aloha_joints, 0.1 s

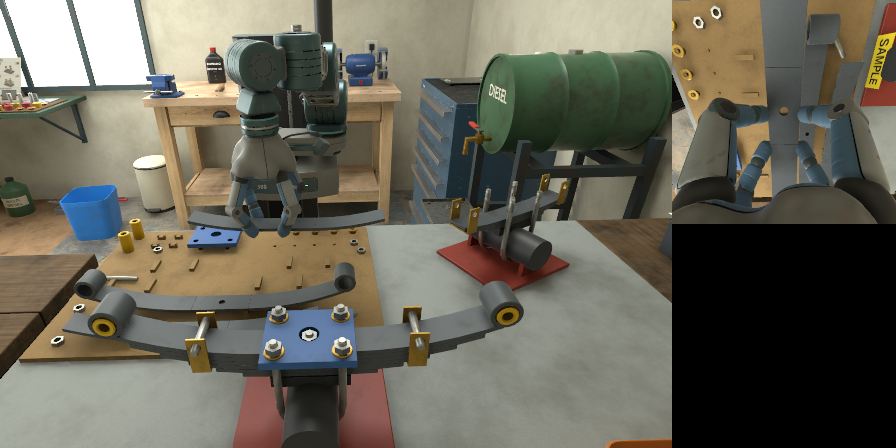R joints -84 89 56 34 54 90 -13, 564 59 152, 0 0 -100, 68 -73 0, 54, tips 0 -36 156, 36 0 156, 0 36 157, -36 0 156. Torso joints 591. Base. Camera 1218 165 487, -89 2 -46, 3 100 -2
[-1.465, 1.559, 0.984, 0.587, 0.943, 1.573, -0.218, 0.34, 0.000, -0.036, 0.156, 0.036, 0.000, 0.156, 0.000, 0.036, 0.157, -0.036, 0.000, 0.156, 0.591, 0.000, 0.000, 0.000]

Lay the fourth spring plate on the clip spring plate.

[-1.375, 1.428, 0.911, 0.650, 0.930, 1.582, -0.138, 0.25, 0.000, -0.005, 0.141, -0.011, 0.002, 0.126, 0.001, -0.012, 0.126, 0.011, 0.002, 0.127, 0.591, 0.000, 0.000, 0.000]
